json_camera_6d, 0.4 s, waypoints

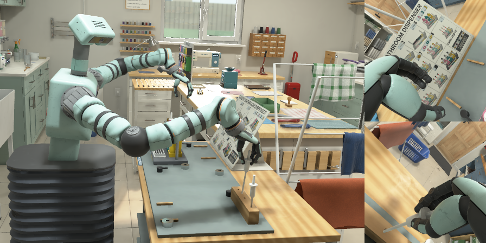R 212 130 1380, -4 97 24, 99 0 17, 9, tips 13 28 104, 20 47 104, 5 52 105. L 1 -124 1998, -4 97 24, -98 -8 17, 41, tips 13 -13 104, 20 -66 106, 6 -66 105. Base. Camera 631, 5 -97 -24
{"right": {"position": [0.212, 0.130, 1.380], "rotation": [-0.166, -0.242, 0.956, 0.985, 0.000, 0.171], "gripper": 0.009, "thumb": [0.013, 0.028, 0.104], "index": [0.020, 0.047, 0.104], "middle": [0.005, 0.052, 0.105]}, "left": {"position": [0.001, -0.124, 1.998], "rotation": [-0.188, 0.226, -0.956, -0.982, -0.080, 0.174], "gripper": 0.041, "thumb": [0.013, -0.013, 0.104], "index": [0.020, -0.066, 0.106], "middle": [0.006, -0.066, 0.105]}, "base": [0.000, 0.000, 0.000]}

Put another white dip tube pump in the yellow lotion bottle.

{"right": {"position": [0.213, 0.128, 1.380], "rotation": [-0.166, -0.242, 0.956, 0.985, 0.000, 0.171], "gripper": 0.000, "thumb": [0.013, 0.035, 0.102], "index": [0.020, 0.045, 0.104], "middle": [0.005, 0.046, 0.103]}, "left": {"position": [0.002, -0.123, 1.998], "rotation": [-0.188, 0.225, -0.956, -0.982, -0.080, 0.174], "gripper": 0.041, "thumb": [0.013, -0.013, 0.104], "index": [0.020, -0.066, 0.106], "middle": [0.006, -0.066, 0.105]}, "base": [0.000, 0.000, 0.000]}
